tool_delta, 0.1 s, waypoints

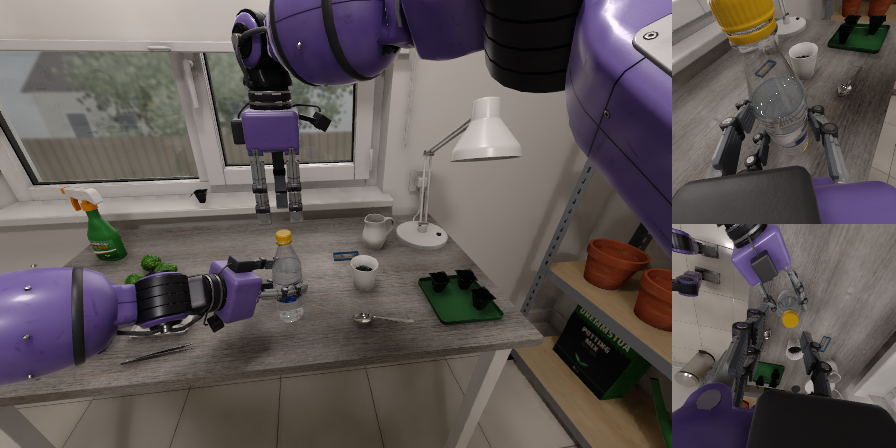R -100 210 455, -1 100 0, -13 0 99, 54. L -103 398 467, 62 43 66, 73 0 -68, 59. Camera 492, 0 48 88, 100 0 0

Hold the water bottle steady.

R463471469500499498500 L525467515500500500490
